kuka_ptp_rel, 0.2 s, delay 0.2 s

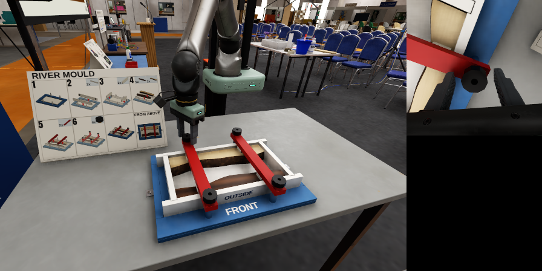R joints 35 51 2 79 -1 49 30, 557 -343 95, 1 0 -100, -89 -46 -1, 52. Torso joints 585. Base. Camera 1081 -446 437, -81 24 -53, 27 96 3

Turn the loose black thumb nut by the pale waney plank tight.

PTP_REL {A1 4.07, A2 0.69, A3 6.75, A4 0.01, A5 -7.47, A6 0.60, A7 -20.53}
